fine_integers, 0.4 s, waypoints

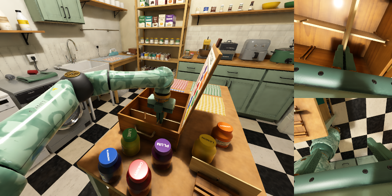R 349 -342 236, -5 0 -100, 0 -100 0, 110. L 590 154 94, 1 1 -100, -1 -100 -1, 3. Base. Head 25 30. Camera 196 38 449, 79 37 -50, 42 -91 0
34906,-34230,23631,31395,-15,-793,11000,59006,15420,9356,-31339,104,-117,287,0,0,0,4350,5222

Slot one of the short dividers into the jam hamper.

34856,-34216,23611,31416,-9,-708,11000,59053,15488,7654,-31347,241,-130,0,19,-8,-4,4346,5222
